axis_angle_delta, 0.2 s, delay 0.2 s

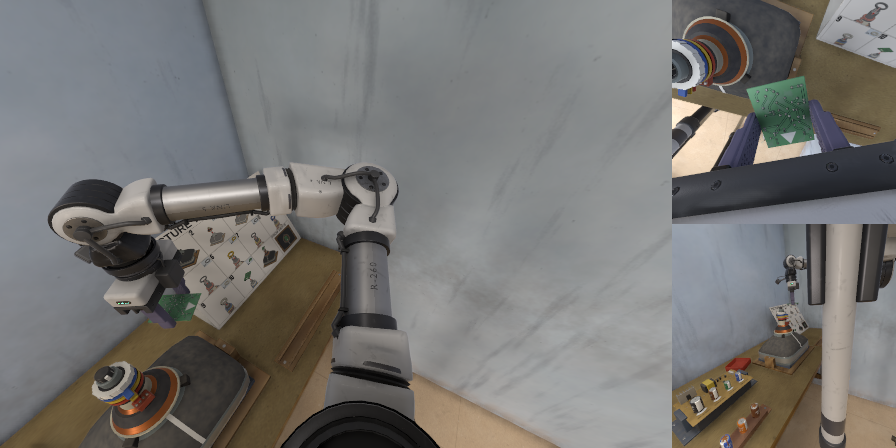R 422 365 314, 1 0 -100, 96 28 1, 54. Base. Head 13 41. Camera 252 19 728, 73 17 -66, 23 -97 0

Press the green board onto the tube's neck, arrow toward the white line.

position: -8.3 2.7 2.7; rotation: 0.02 0.02 -1.00 18.4; gripper: 4.5
base: 0.0 0.0 0.0
head: 0.1 0.0
